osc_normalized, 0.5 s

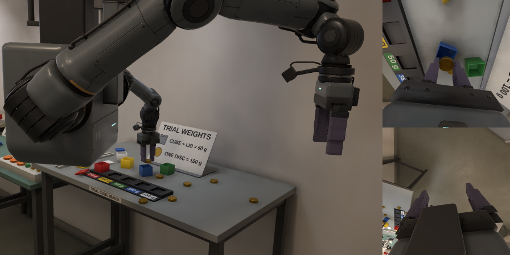R 590 -152 419, 0 0 -100, 0 -100 0, 94. L 59 762 82, 0 0 -100, 76 65 0, 35. Base. Camera 363 -933 595, -6 98 -20, 100 7 5

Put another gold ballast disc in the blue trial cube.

[0.000, 0.000, 0.000, 0.000, 0.000, 0.000, -1.00, -0.051, 0.030, -0.059, -0.005, -0.005, -0.008, 0.99, 0.000, 0.000, 0.000]
